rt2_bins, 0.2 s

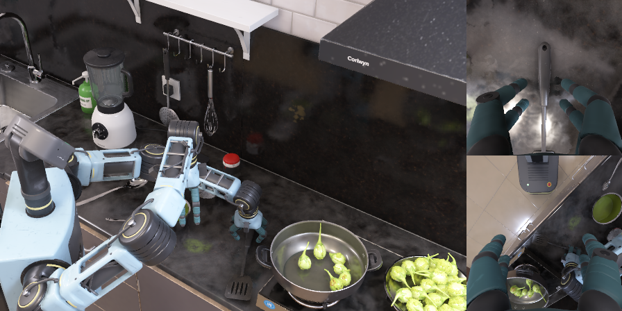R 407 62 334, 0 0 -100, 0 100 0, 112, tips 19 -66 131, 19 66 131, -19 66 131, -19 -66 131. L 608 217 46, 9 28 -96, 95 -32 0, 50, tips 19 33 131, 19 -33 131, -19 -33 132, -19 33 132. Camera 324 -1114 1372, 14 79 -60, 99 -16 1

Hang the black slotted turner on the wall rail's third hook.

0 128 128 128 128 128 128 0 128 128 128 128 128 128 128 128 128 128 128 128 128 128 120 128 128 128 166 128 126 128 128 132 128 128 132 128 128 124 128
